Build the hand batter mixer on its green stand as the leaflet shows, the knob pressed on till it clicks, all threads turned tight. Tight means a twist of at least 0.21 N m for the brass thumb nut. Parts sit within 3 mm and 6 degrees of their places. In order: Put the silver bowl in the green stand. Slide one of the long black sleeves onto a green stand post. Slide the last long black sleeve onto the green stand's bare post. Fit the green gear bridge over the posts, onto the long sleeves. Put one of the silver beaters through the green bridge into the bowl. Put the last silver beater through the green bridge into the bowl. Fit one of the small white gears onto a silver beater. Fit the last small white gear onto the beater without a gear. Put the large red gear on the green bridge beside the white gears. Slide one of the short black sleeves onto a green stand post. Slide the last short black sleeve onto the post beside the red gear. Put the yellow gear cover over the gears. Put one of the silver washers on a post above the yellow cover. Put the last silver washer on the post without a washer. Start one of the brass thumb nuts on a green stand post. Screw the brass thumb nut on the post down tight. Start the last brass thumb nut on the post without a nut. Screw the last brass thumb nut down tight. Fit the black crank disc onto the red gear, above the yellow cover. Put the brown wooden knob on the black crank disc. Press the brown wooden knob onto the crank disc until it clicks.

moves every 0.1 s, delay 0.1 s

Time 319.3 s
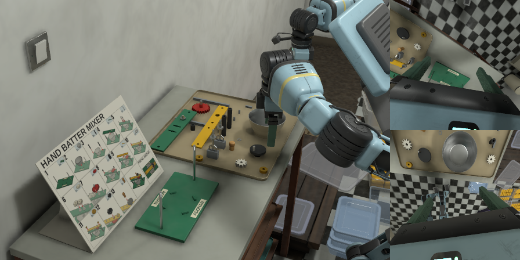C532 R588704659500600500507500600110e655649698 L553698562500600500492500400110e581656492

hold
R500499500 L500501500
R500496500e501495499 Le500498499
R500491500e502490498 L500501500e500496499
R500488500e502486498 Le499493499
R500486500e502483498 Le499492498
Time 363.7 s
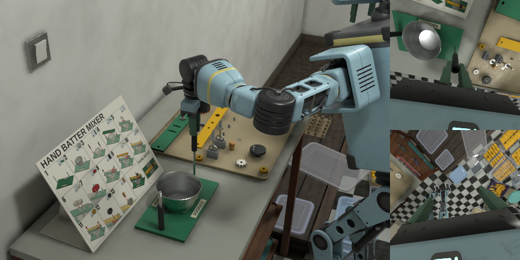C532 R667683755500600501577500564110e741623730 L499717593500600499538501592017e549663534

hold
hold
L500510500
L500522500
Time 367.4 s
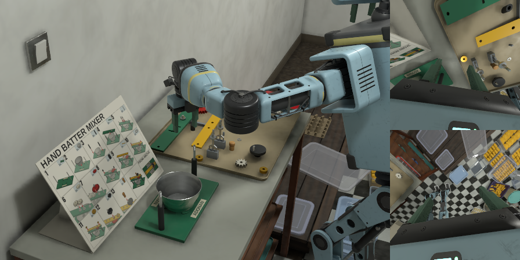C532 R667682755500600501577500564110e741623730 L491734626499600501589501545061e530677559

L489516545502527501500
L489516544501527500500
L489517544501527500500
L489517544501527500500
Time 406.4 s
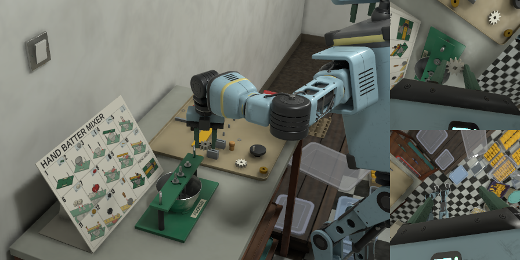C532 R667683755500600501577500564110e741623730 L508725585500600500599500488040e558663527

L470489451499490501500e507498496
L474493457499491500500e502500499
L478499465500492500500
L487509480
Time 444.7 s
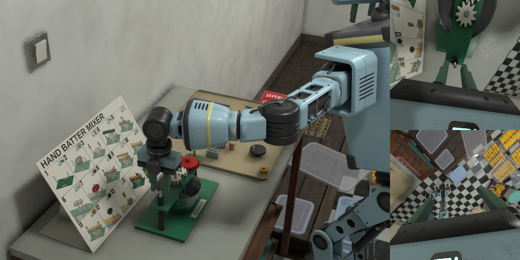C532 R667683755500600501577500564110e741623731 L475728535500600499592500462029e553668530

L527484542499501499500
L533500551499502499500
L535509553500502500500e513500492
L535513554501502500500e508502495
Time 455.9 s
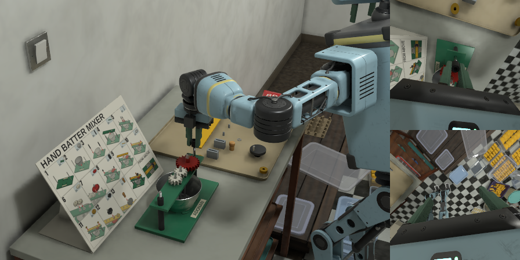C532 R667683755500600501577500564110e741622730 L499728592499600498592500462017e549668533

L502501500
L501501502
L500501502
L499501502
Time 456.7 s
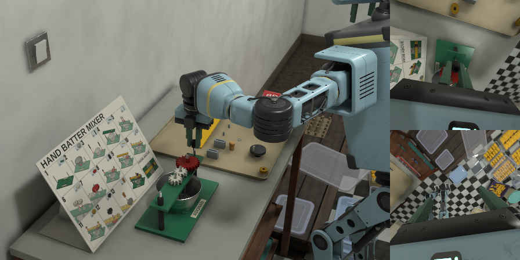C532 R667683755500600501577500564110e741622730 L499729592499600498592501462017e549668533

hold
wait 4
L501501499
L501502499
L500504500
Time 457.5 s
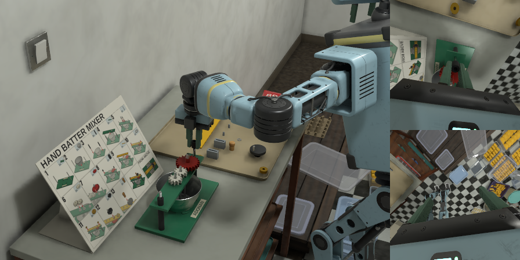C532 R667683755500600501577500564110e741622730 L499729592499600498592501462017e549668533

L500505500
L500505500
L500505500
L500506500
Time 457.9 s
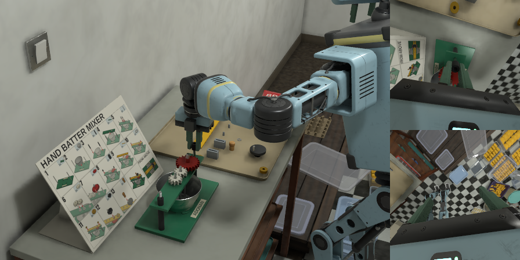C532 R667683755500600501577500564110e741622730 L499731592499600498592501462017e549668533

L500506500
L499505500
L500505500
L500506500
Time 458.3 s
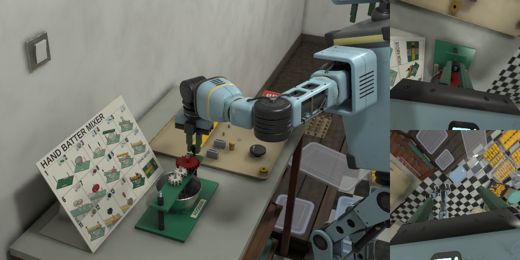C532 R667683755500600501577500564110e741622730 L499734592499600498592501462017e548668534

L500506500
L500505500
L500505500
L500506500
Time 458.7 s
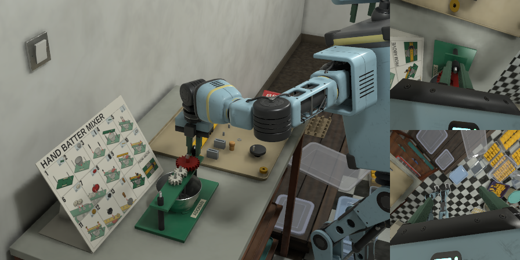C532 R667683755500600501577500564110e741622730 L499736592499600498592501462017e548668534

L500506500
L500505501
L500505501
L500503500
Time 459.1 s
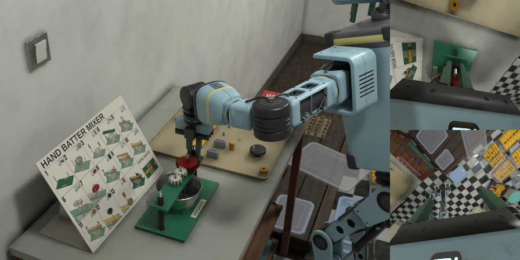C532 R667683755500600501577500564110e741622730 L499739592499600498592501462017e548668534

hold
hold
L500501500500500500511
hold
hold
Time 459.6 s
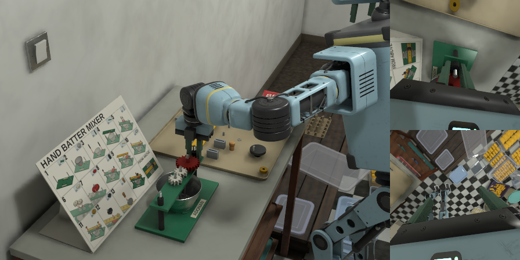C532 R667683755500600501577500564110e741622730 L499739592499600498592501462028e548669534

hold
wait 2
L500487500
L500475502
L502472513
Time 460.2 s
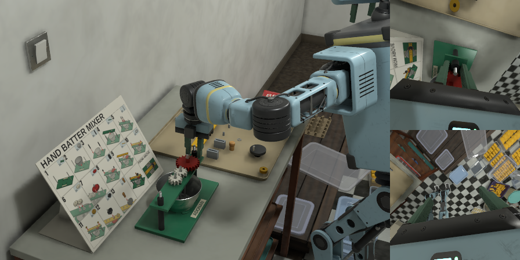C532 R667683755500600501577500564110e741622731 L499736592499600498592501462028e548668534

L505478528501500499521
L507496545
L508514556502501499500
L510523560502501499500
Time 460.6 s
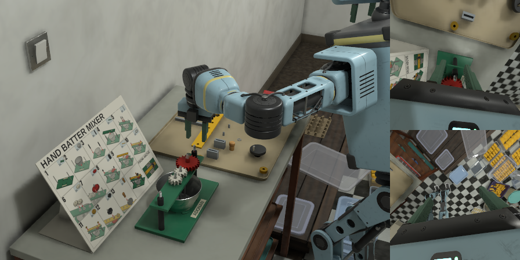C532 R667683755500600501577500564110e741622730 L501730606499600500592500462049e543669539

L510524560502500499500
L510523560502500500500
L510523561502501500500e476513546
L510523561503501499500
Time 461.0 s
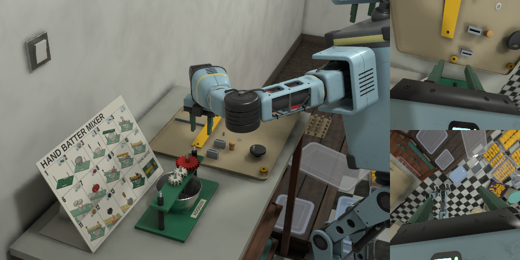C532 R667683755500600501577499564110e741622730 L506741632501600502592500461049e531676556

L509522561
L510523558502500500500
L510522555503500500500
L507520544
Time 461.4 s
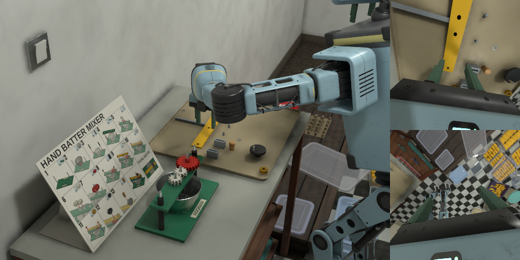C532 R667683755500600501577499564110e741622730 L511750658502600505592500460049e524682577

L505519531
L503515516501501500500
L501510506
L500505501
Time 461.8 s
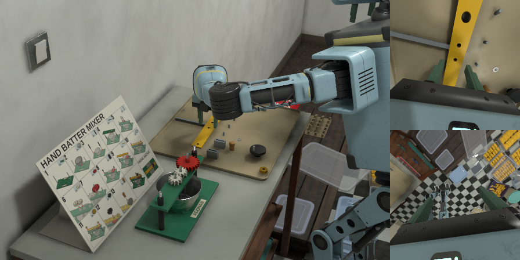C532 R667683755500600501577500564110e741622730 L513758670502600507592501460049e523687590

hold
hold
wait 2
L499506500500499499500
L499512500
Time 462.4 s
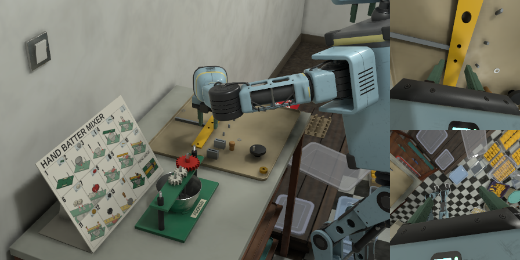C532 R667683755500600501577500564110e741622730 L513759670502600507591501460049e523688591

L500512501500500499500
L500508501
hold
hold
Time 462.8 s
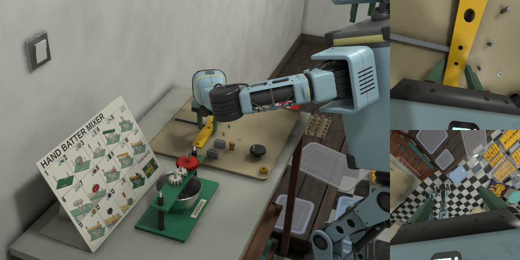C532 R667683755500600501577500564110e741622730 L513763670504600507592500460049e523690592

L500500500500500500482
hold
hold
hold
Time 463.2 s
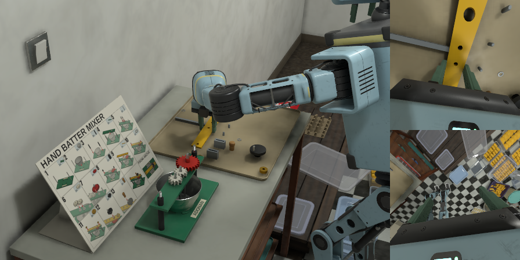C532 R667683755500600501577500564110e741622730 L513763670504600507592500460040e523690592

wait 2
L501487500
L500472500e497486497
L499454498
L498444492
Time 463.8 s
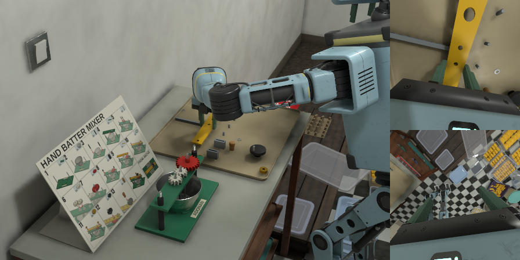C532 R667683755500600501577500564110e741623730 L513758670504600508592500460040e523687591

L493445478
L487454462499500500500
L483468449498499500500
L481481442
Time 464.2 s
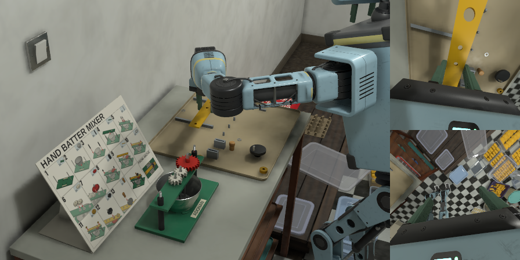C532 R667683755500600501577500564110e741623730 L510735661503600507592500460040e523678581

L481488438498500500500
L482489437
L485489437499500501500
L488490437498499501500
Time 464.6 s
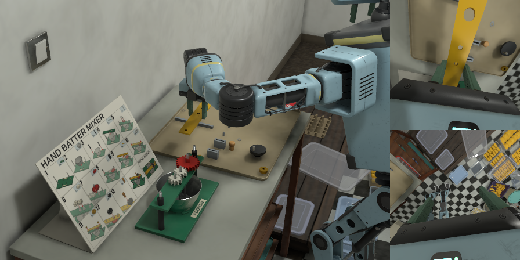C532 R667683755500600501577500564110e741623730 L501728635503600505592500461040e529674560

L491490436
L494489435
L497489435499500500500
L500490435498500501500e533495466
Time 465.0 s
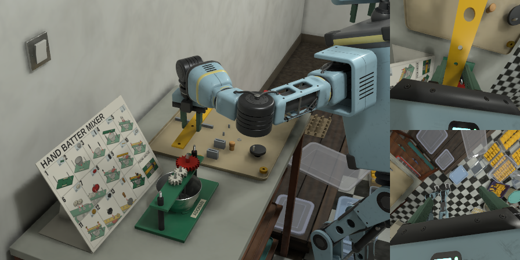C532 R667683755500600501577500564110e741623730 L497724611501600503592500462040e540670542

L502490435e534498469
L503491436498499501500
L503494441
L503498450
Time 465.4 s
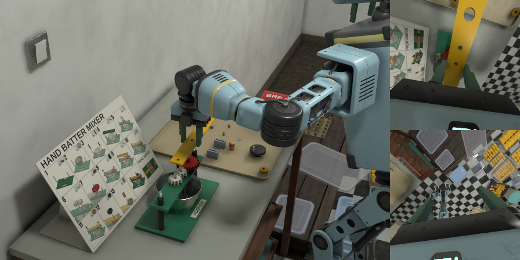C532 R667683755500600501577500564110e741622731 L497719579500600501592500462040e555668528

L501508470
L500516488
L499515499499500500500
L500509500
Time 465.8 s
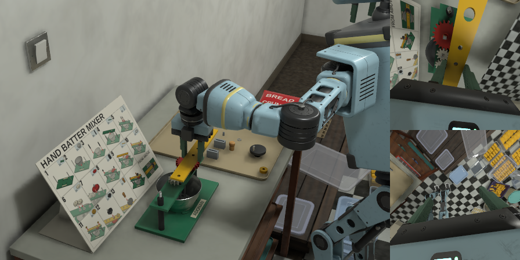C532 R667683755500600501577500564110e741622731 L497721565500600500593500462040e563667523

hold
hold
L500500501
hold
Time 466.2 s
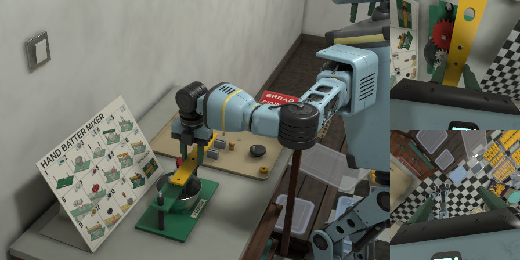C532 R667683755500600501577500564110e741622730 L497724564500600500593500462040e563667523

hold
hold
hold
L492500495e495504503
L483501489e492504505
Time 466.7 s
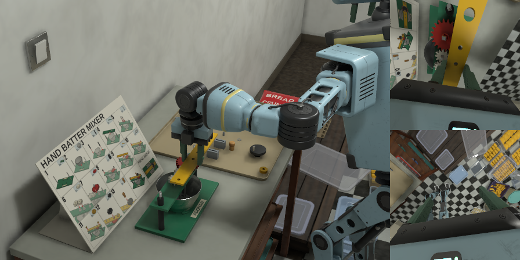C532 R667683755500600501577500564110e741622730 L497724564500600500593500462040e563667523

L476502485e489502507
L474502485e487502508
L479503488
L486504492
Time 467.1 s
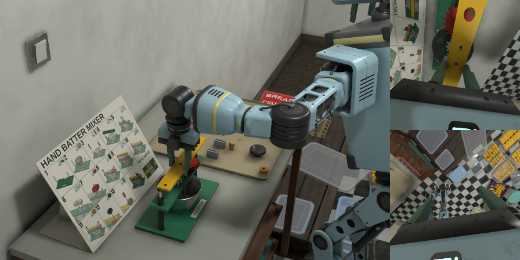C532 R667682755500600501577500564110e741622730 L487725559500600500593500462040e558668526

L494502496
L498500499
hold
hold
hold
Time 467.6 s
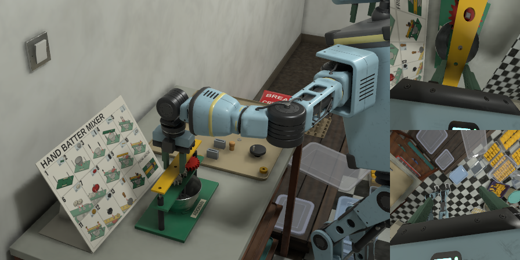C532 R667683755500600501577500564110e741622731 L484726557500600499593500462040e556668528

L501501501
L501502501
L500503501
L500504500
L500505500
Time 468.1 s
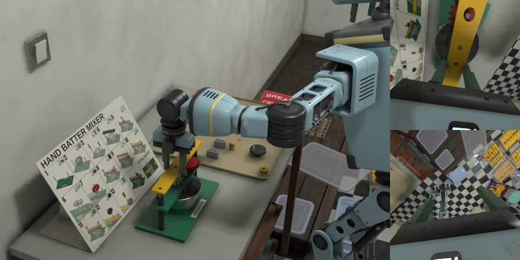C532 R667683755500600501577500564110e741622730 L485727557500600499593500462040e556668528

L500504500
L500502500
L500501500
hold
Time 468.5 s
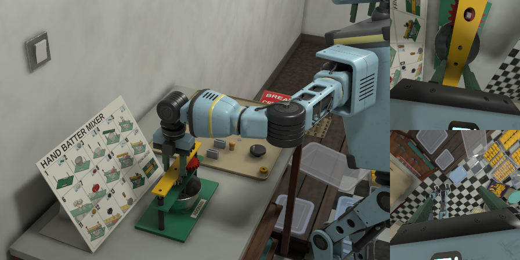C532 R667683755500600501577500564110e741622730 L485729557500600500593500462040e556668528

hold
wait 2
L499500499
L499501499
L500502499
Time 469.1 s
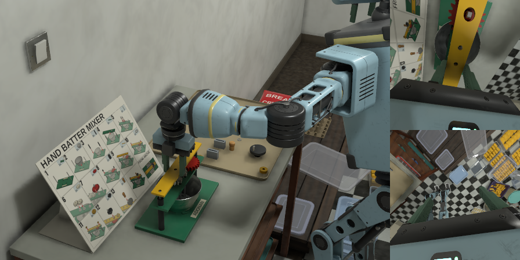C532 R667683755500600501577500564110e741622730 L484729557500600500593500462040e556668528

L500503499
L500505499
L500506500
L500506500
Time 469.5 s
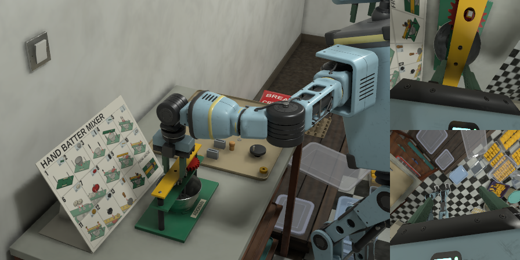C532 R667683755500600501577500564110e741622730 L484731557500600500593500462040e555668528

L500505499
L500505499
L500505499
L500505499
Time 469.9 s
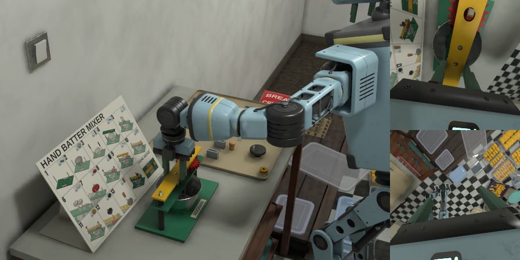C532 R667683755500600501577500564110e741622730 L484733557500600500593500462040e555668528

L500500500
hold
hold
hold
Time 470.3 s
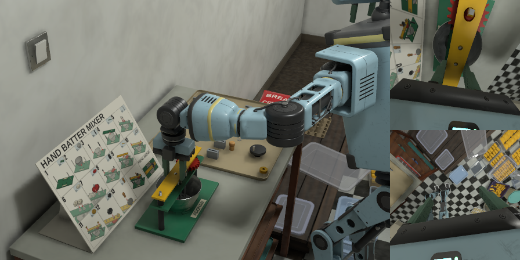C532 R667683755500600501577500564110e741622731 L485733557500600500593500462040e555668528

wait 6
L500502499
L500503499
L500505499
L500500500
hold
hold
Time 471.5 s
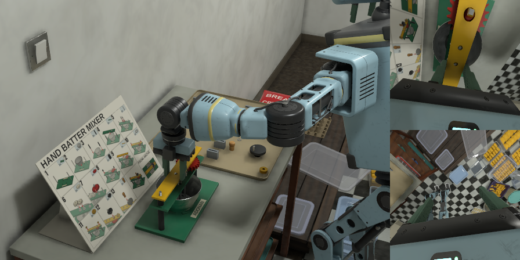C532 R667683755500600501577500564110e741622731 L484733557500600500593500462040e555668528

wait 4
L500501501
hold
L499501501
L498500500
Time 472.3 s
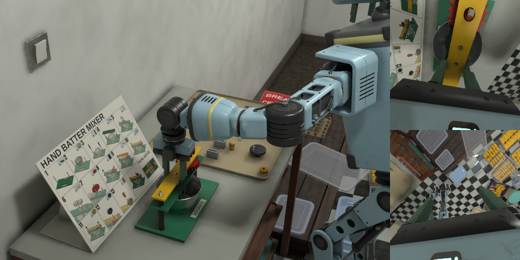C532 R667683755500600501577500564110e741622730 L485733557500600500593500462040e555668528

L498500499
L498500498
L499500498
L500501497
L501501498
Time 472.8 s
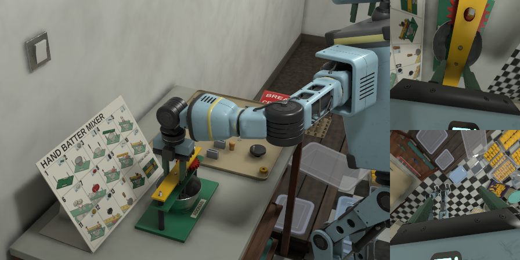C532 R667683755500600501577500564110e741622730 L484733557500600500593500462040e555668528

L501501498
L501501499
L501501500
L500501501
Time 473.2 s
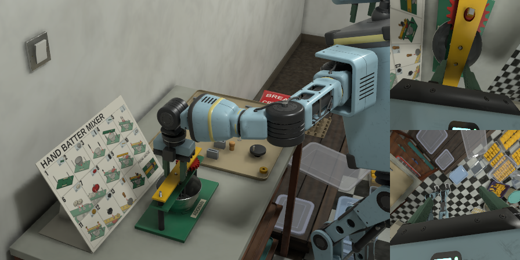C532 R667683755500600501577500564110e741622730 L485733557500600500593500462040e555668528

L499500501
L499500500
L499500499
hold
hold
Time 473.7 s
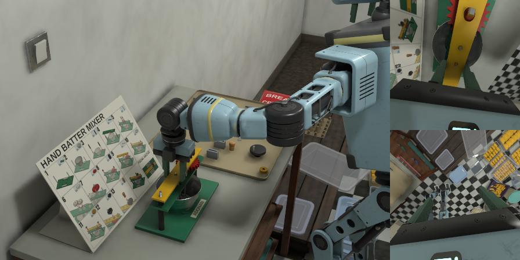C532 R667683755500600501577500564110e741622730 L484734557500600500593500462039e555668528

L500500499500500500511
hold
hold
hold
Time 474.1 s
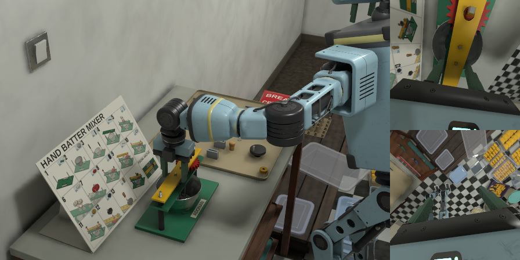C532 R667683755500600501577500564110e741622730 L484734557500600500593500462050e555668528

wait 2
L500488500
L502477504500500500478
L511475519
L520480536
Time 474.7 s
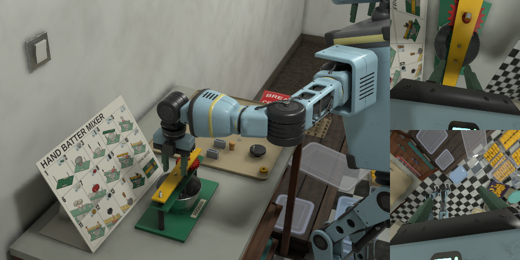C532 R667683755500600501577500564110e741622730 L485729558500600500593500462045e556667528

L526490548e500501500
L529499553e494503504
L530504555500501500500e491504506
L530504555
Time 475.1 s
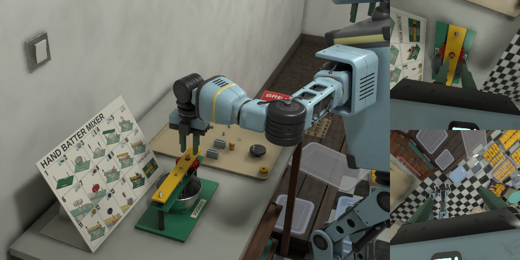C532 R667683755500600501577500564110e741622731 L495724576500600499593500462028e555667528

L531504556
L531504556
L530504555
L530504555
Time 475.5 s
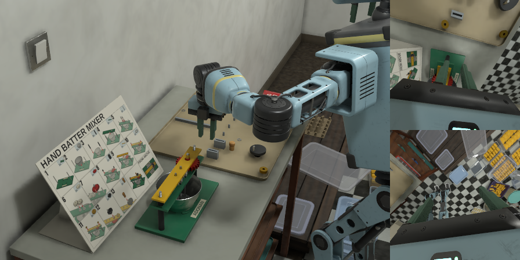C532 R667683755500600501577500564110e741622731 L511726603499600499592500461028e548668534

L530504555500501500500
L530504555
L531504555
L530504555
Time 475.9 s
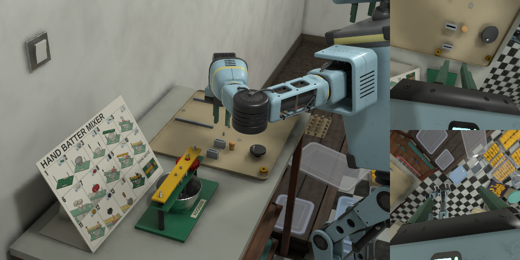C532 R667683755500600501577499564110e741622730 L524728627499600499592500460028e536671548

L530507554500500500500e474509554
L529512552
L524525546
L519540536
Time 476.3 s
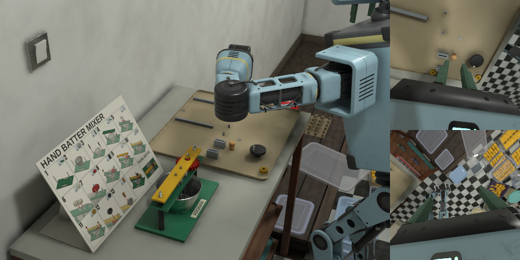C532 R667683755500600501577499564110e741623731 L537732650499600499592501460028e525676571

L511552520
L504555508
L500548501
L500536499
